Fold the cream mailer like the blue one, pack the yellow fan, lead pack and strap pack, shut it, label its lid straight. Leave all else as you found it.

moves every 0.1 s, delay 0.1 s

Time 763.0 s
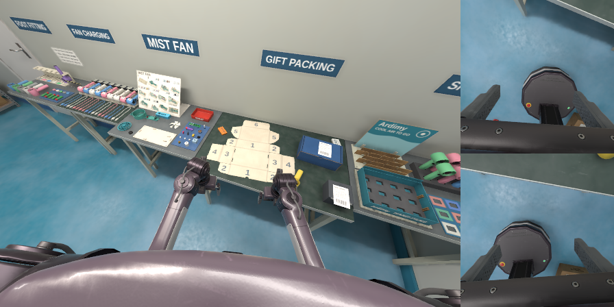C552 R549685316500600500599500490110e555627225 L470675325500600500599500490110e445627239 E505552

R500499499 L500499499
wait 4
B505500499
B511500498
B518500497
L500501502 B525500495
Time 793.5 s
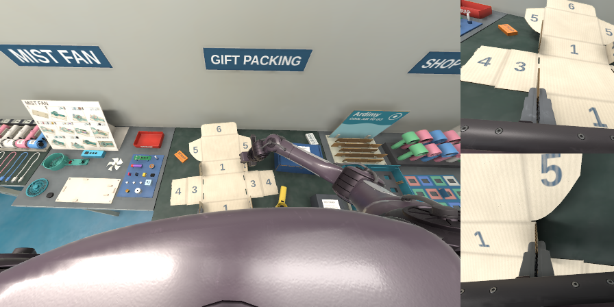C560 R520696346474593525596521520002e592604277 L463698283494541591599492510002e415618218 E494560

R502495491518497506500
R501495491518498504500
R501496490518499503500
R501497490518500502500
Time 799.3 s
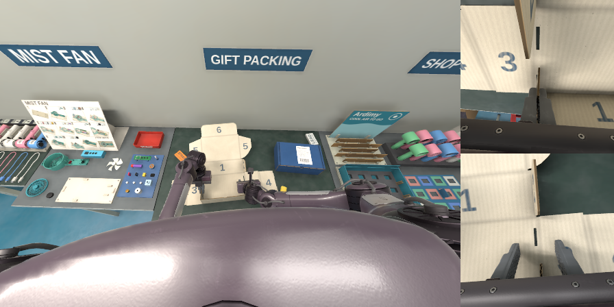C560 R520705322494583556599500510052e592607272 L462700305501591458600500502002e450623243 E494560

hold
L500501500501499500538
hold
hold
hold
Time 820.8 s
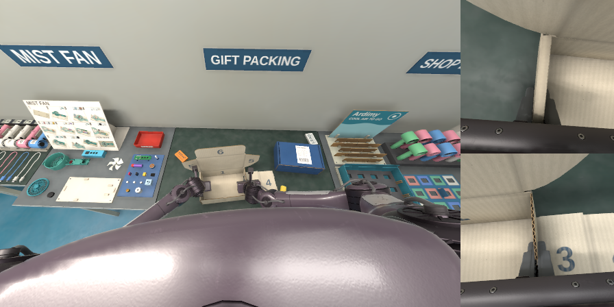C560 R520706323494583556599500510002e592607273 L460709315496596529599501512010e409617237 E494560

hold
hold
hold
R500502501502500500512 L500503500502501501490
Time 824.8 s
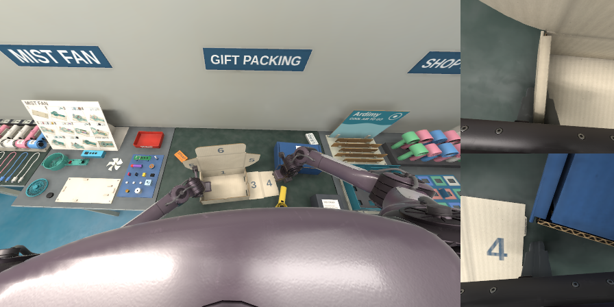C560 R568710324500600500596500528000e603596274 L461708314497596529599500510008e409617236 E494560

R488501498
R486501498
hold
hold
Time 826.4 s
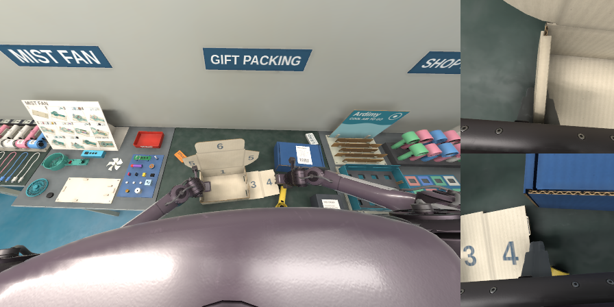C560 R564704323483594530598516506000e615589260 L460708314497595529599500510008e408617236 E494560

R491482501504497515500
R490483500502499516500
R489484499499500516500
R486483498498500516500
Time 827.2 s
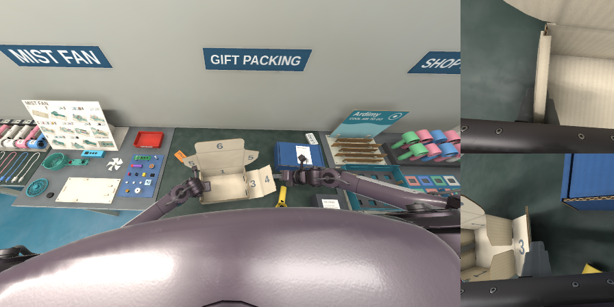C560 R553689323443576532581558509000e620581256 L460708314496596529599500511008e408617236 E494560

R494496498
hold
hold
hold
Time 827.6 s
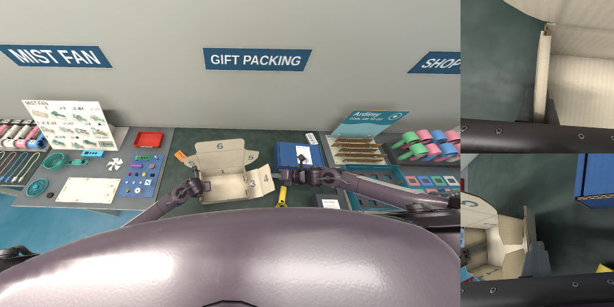C560 R551687322439573532578562508000e620581256 L460708314497596529599500510008e409617236 E494560

hold
hold
R499500499500500500540
R499500499500500500540
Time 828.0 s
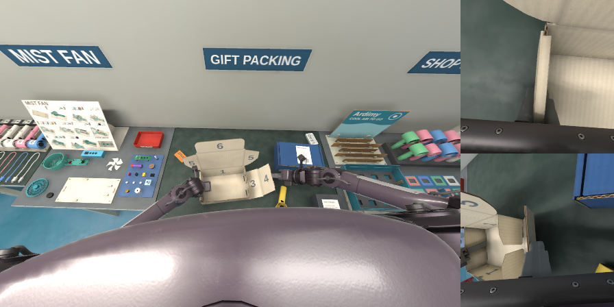C560 R551687322439573532578562508000e620581256 L460708314497596529599500510008e409617236 E494560

R499500499500500500540
R499499499500500500540
R499499499500500500540
R498499499500499500540
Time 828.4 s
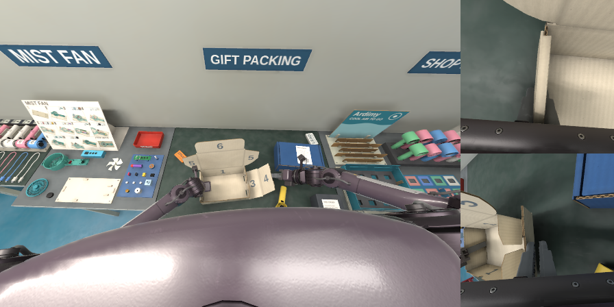C560 R551687322439573532578562508013e620581256 L460708314497596529599500510008e408617236 E494560

R498500499500499500540
R499500499500500500540
R499500499500500500527
hold
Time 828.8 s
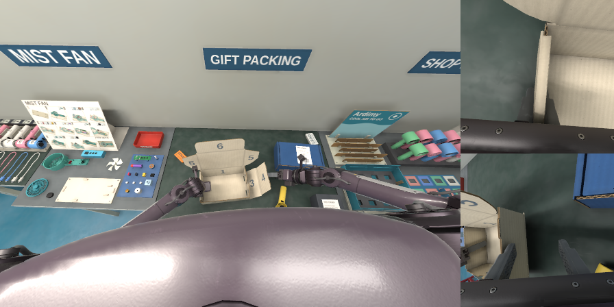C560 R551687322439573531578562508076e620581256 L460708314497596529599500510008e409617236 E494560

hold
hold
R493500499500500503500
R484501498500500508500
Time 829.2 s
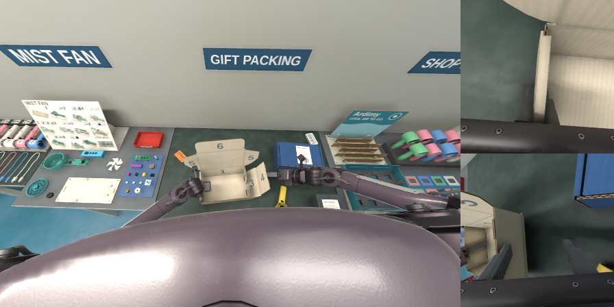C560 R550687322438572531577563508076e620582256 L460708314497596529599500510008e408617236 E494560

R474503496499500513500
R468506496498500516500e486522504
R465507496498501516500
R464507496498500514500
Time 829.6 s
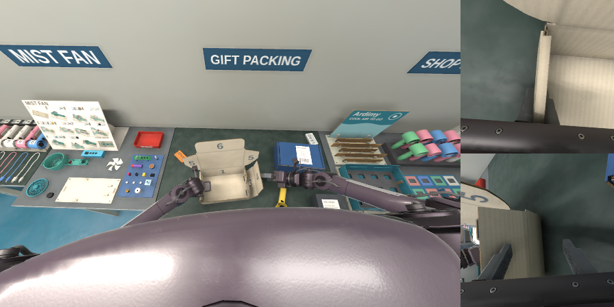C560 R540689321425559530563577507076e616588256 L460708314497595530599500510008e409617236 E494560

R464502495499500508500
R465493495501500500500
R467490495501500493500
R470493496501500490500
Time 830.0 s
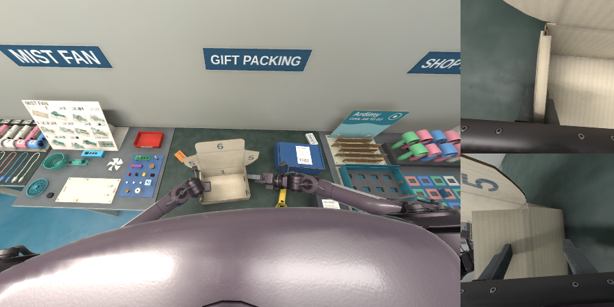C560 R525689320420553529557582506076e611596257 L461708314497595530599500510008e409617236 E494560

R477497497501500492500
R487499498
hold
R499499499
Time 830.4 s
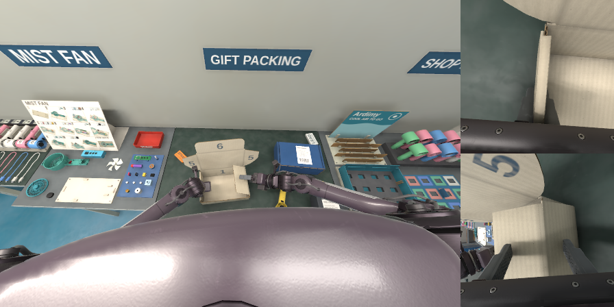C560 R517688319426560530564577507076e610597257 L460708314496595529599500511008e409617236 E494560

hold
R499502499500500496472
R500507499501500490500
R500511500502500485500
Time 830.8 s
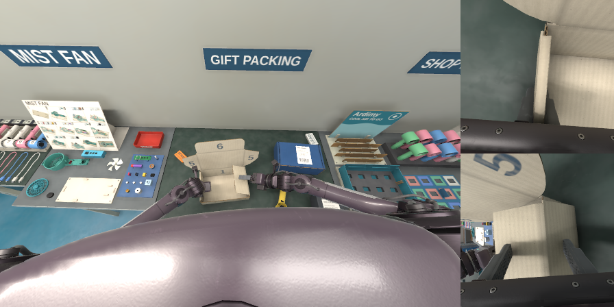C560 R517689319429564530569572507076e610597258 L460708314497595530599500511008e409617237 E494560

R501512500502500483500
R501511500502500483500
R500510499502500483500e493505509
R498508499502500483500
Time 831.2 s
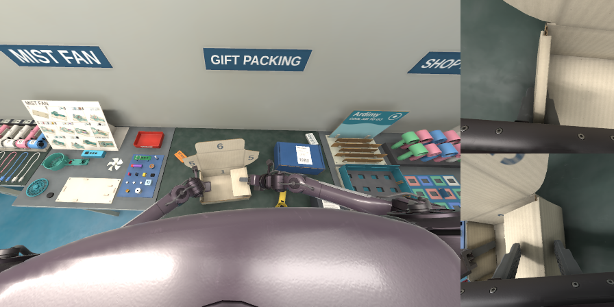C560 R517693319447579532584553509048e607599260 L460708314496595530599500511008e409617237 E494560

R497509499502500482500
R497510499501500482500
R498512499501500483500 L499503499
R499513499502500483500
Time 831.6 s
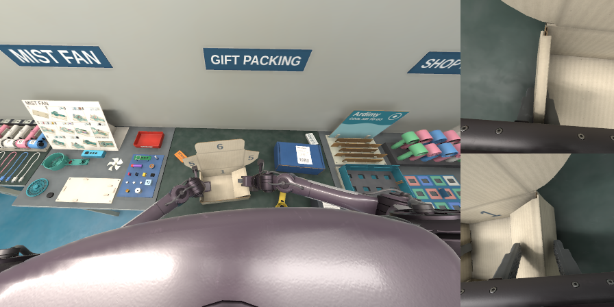C560 R517697319466588534594532510048e604602263 L461708314496595530599500511008e409617237 E494560

R499513499502500482500
R501513499500500482500
R506515500497500483500
R509515500497500485500
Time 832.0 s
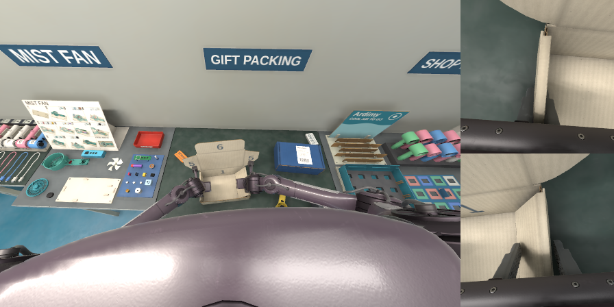C560 R517702319490593535599507511048e595608266 L461708314496595530599500511008e409617236 E494560

R509514501498500486500
R507510500499500489500
hold
R501501499
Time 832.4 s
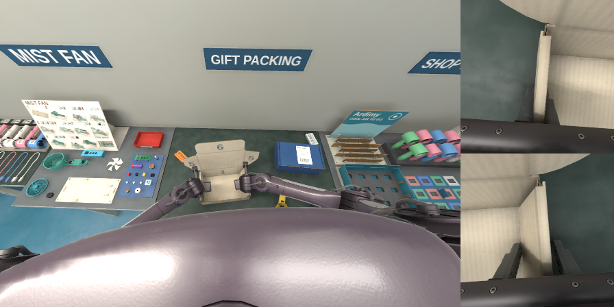C560 R520707319506595532599490511048e588611268 L461708314497595530599500511008e409617236 E494560

hold
hold
R501500500500500500460
R502499500500500500460
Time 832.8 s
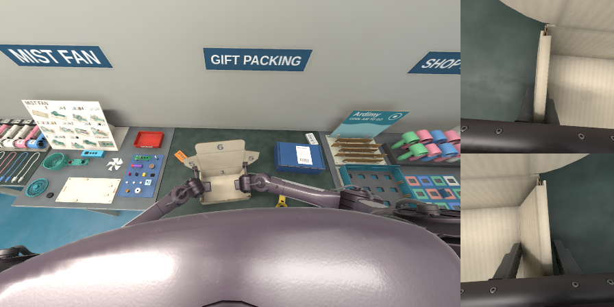C560 R520707319506595532599490511048e587612268 L461708314497595530599500510008e409617236 E494560

R503498500500500501460
R502498500500500503500
R504499500500501504466
R501499499500501505500
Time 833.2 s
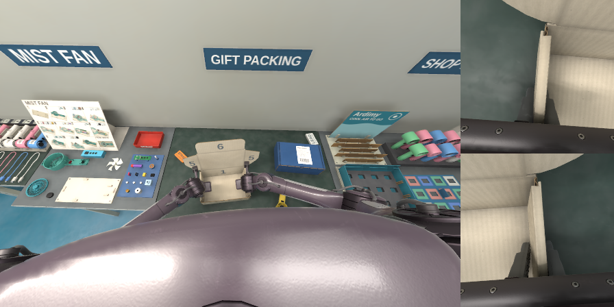C560 R521707319501595531599495511011e590611267 L461708314497595530599500510008e409617236 E494560

R500500500500500503500e504497502
R500501500500500501500
hold
hold
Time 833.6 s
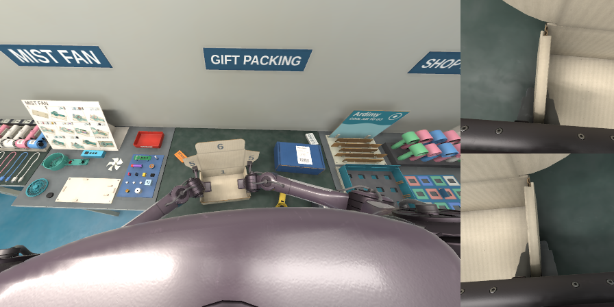C560 R521707319497595531599500511008e592610267 L461708314497595530599500510008e409617236 E494560

R500499500500500500510
hold
R500500500
R500504500
R500509500
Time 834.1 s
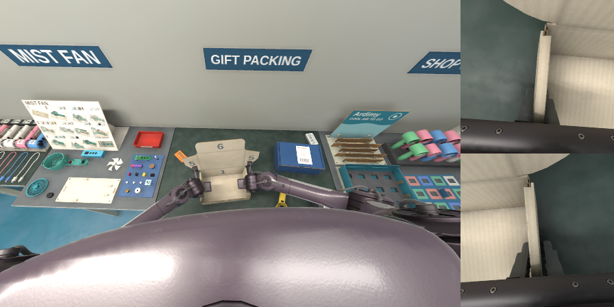C560 R521707319497595531599500510018e591610267 L461708314497596529599500510008e409617236 E494560

R500512499501500500491
R500515499
R501515499
hold
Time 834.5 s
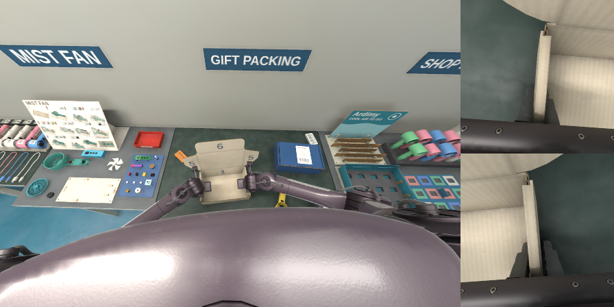C560 R520709320496595531599501511018e590610268 L461708314496596529599500511008e409617237 E494560

R503508500
R502503500
R502502500
hold
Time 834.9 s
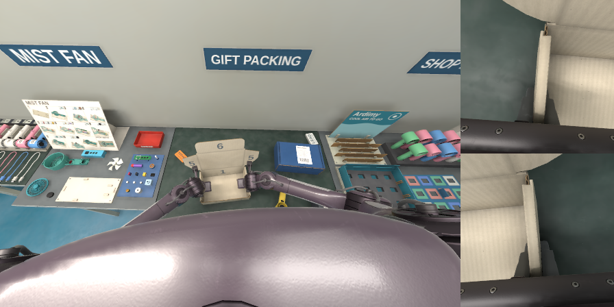C560 R521708320497596529599500511010e590611267 L461708314496596529599500511008e409617237 E494560

hold
R501502500502500500540
R501503500502500500540
R501503500502500500540
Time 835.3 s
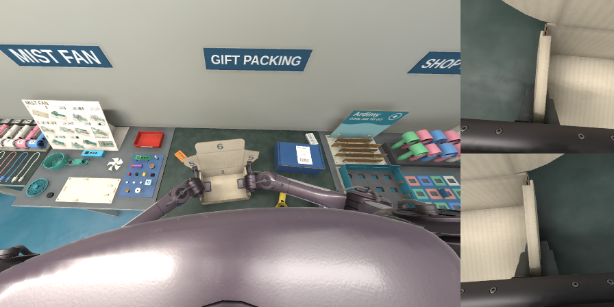C560 R521708320497596529599500511010e590611267 L461708314497596529599500511008e409617236 E494560

R501503500502500500540
R501503499502500500534
hold
hold
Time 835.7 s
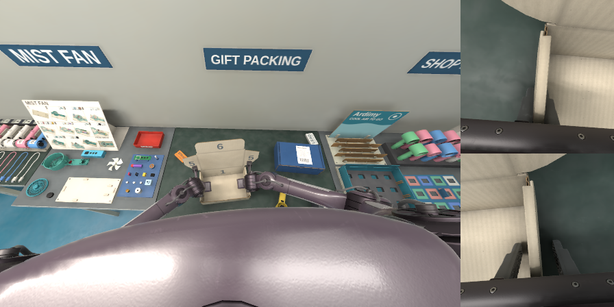C560 R520708320497595530599500511050e591610267 L461708314496596529599500511008e409617236 E494560

hold
R502501499
R502491499501497499500
R501477499501493499500
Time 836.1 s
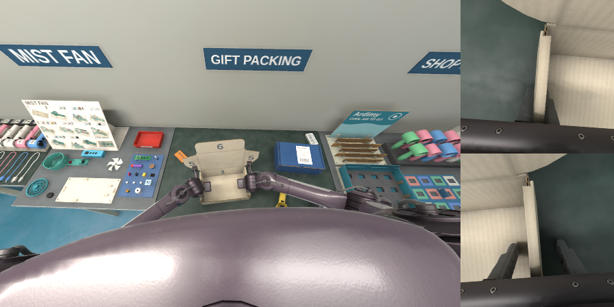C560 R521708320497595530599500511058e591610267 L461708314497596529599500511008e409617236 E494560

R499461499501490499500e515489503
R500453499500488498500
R503457499500485497500
R506466496500483497500
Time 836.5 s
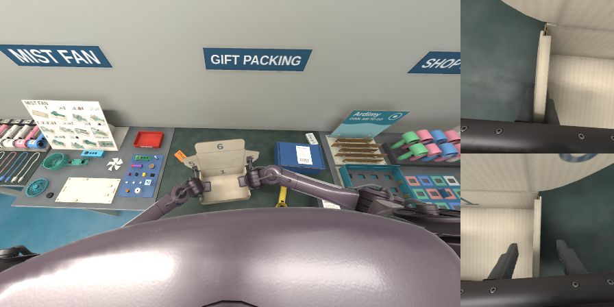C560 R521693319495595530597498524058e596606267 L461708314497596529599500510008e409617236 E494560

R509479494500483497500
R511490493500483497500
R512496493499482497500
R513499493499482497500
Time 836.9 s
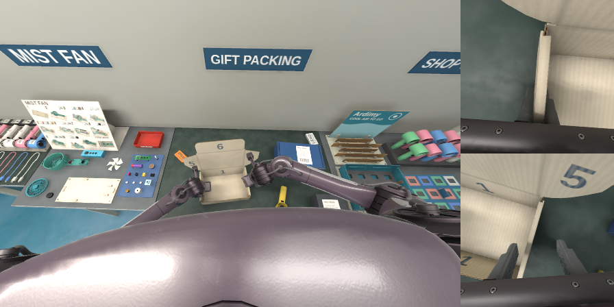C560 R525683317492596528587493548058e602601267 L461708314497596529599500510008e409617236 E494560

R513500493500483497500
R512500492500483497500
R511500492499482497500
R511500493499482497500
